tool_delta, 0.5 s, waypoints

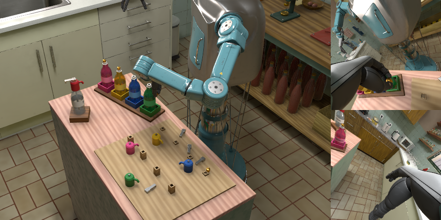R -165 973 2056, 0 100 0, -98 0 -20, 96, tips 15 -12 123, 21 106 124, 4 106 125. L -39 1043 1385, 1 100 -1, -22 -1 -98, 8, tips 15 -36 125, 24 -60 125, 6 -59 125. Base. Camera 2098, 0 63 77, 100 0 0

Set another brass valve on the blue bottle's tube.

R500500500500500500500 L393408454500499485492t501496498i499503499m500501499 B500500500
